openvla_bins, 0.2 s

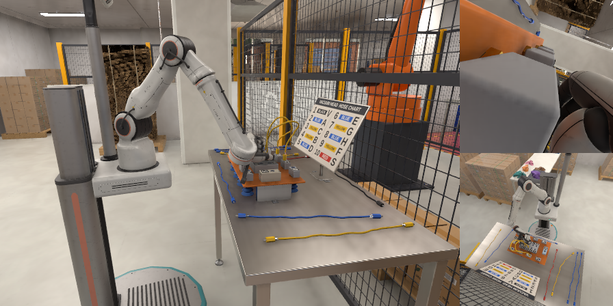R 171 13 1217, 80 14 59, -54 -26 80, 0, tips 24 52 154, 26 79 158, 10 64 89, -14 61 80, -31 59 72. Base. Camera 1368, -1 -96 -28

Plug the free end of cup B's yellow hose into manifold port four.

128 131 130 128 128 128 0 127 127 128 128 128 128 128 128 128 128 128 128 128 128 128 128 128 128
